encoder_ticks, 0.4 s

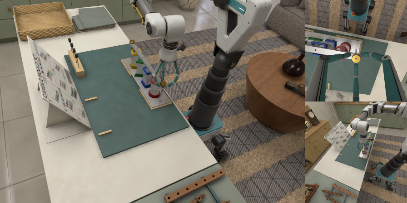R joints 90 21 -92 105 -92 88 -167, 409 43 937, 0 0 -100, 33 94 0, 39, tips 0 -26 200, 23 13 200, -22 13 199. Torso joints 357. Base. Camera 881 711 1664, -37 -58 -73, -89 44 10
3077,2290,1005,3240,1002,3053,147,39,0,-26,200,23,13,200,-22,13,199,357,0,0,2048

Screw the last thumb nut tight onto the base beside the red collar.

3077,2289,1005,3239,1002,3053,134,27,0,-18,200,17,9,200,-16,10,200,357,0,0,2048
